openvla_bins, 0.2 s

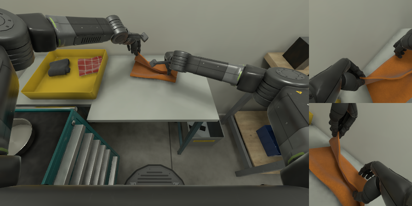R 72 -190 713, -2 32 95, -7 -94 32, 50, tips 15 14 124, 21 79 126, 4 80 125, -12 80 122, -28 81 110. L -92 -265 692, 3 44 90, -27 87 -42, 0, tips 14 -41 125, 22 -53 126, 4 -45 124, -13 -47 122, -28 -49 109. Base. Head 0 55. Camera 532, 0 -56 -83

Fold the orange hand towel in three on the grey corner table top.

135 128 126 128 128 128 134 128 128 128 128 128 128 128 128 128 128 128 128 128 128 128 128 128 128 128 128 128 0 128 128 128 128 128 128 128 128 128 128 128 128 128 128 128 128 128 128 128 128
